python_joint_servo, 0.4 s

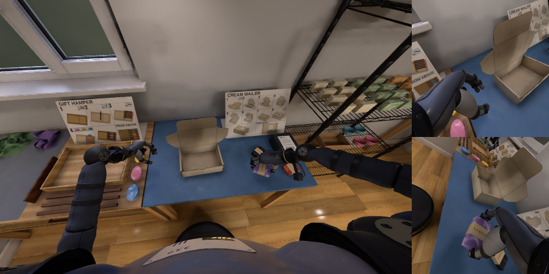R joints 39 75 -77 102 106 -31 -61, 400 -319 104, 0 0 -100, 44 90 0, 77, tips 15 2 125, 23 94 126, 6 94 125, -10 41 58, -21 39 53. L joints 1 24 3 112 49 -75 5, 473 221 179, -8 -42 -91, -98 19 0, 36, tips 15 -21 124, 23 -72 125, 6 -72 125, -10 -40 66, -21 -39 59. Torso joints 811. Base. Head -5 52. Camera 124 -6 755, 61 -5 -79, -9 -100 0
right.servo_j([0.677, 1.306, -1.340, 1.773, 1.853, -0.539, -1.061])
right.gripper.move(0.077)
right.move_thumb(0.015, 0.002, 0.125)
right.move_index(0.023, 0.094, 0.126)
right.move_middle(0.006, 0.094, 0.125)
right.move_ring(-0.010, 0.041, 0.058)
right.move_little(-0.021, 0.039, 0.053)
left.servo_j([0.016, 0.412, 0.058, 1.951, 0.856, -1.308, 0.096])
left.gripper.move(0.036)
left.move_thumb(0.015, -0.021, 0.124)
left.move_index(0.023, -0.072, 0.125)
left.move_middle(0.006, -0.072, 0.125)
left.move_ring(-0.010, -0.040, 0.066)
left.move_little(-0.021, -0.039, 0.059)
torso.move(0.811)
base.move(0.000, 0.000, 0.000)
head.move(-0.088, 0.909)

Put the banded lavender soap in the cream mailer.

right.servo_j([0.738, 1.207, -1.364, 1.919, 1.113, -0.499, -0.047])
right.gripper.move(0.062)
right.move_thumb(0.016, 0.027, 0.124)
right.move_index(0.022, 0.081, 0.127)
right.move_middle(0.006, 0.081, 0.124)
right.move_ring(-0.010, 0.043, 0.056)
right.move_little(-0.021, 0.040, 0.051)
left.servo_j([0.016, 0.412, 0.059, 1.950, 0.858, -1.308, 0.095])
left.gripper.move(0.037)
left.move_index(0.023, -0.071, 0.125)
left.move_little(-0.021, -0.039, 0.060)
